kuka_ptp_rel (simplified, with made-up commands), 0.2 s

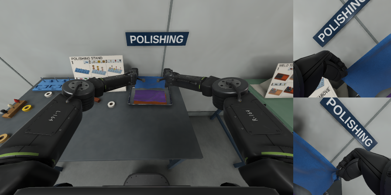R joints 85 19 -114 56 17 -34 99, 777 -143 164, 50 -1 -87, 87 -3 50, 0, tips 13 28 104, 19 39 104, 4 38 106, -11 38 102, -23 40 92. L joints 82 11 -110 50 19 -34 94, 781 78 164, 50 -1 -87, -87 2 -50, 0, tips 14 -34 103, 18 -45 105, 4 -44 105, -11 -39 102, -23 -41 92. Torso joints 811. Base. Head 0 48. Camera 134 -1 629, 67 0 -75, 0 -100 0

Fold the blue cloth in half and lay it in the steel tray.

R: PTP_REL {A1 -2.17, A2 0.05, A3 1.01, A4 -0.05, A5 -3.39, A6 -0.49, A7 1.94}
L: PTP_REL {A1 -1.99, A2 0.31, A3 0.66, A4 0.30, A5 -3.64, A6 -0.33, A7 2.35}
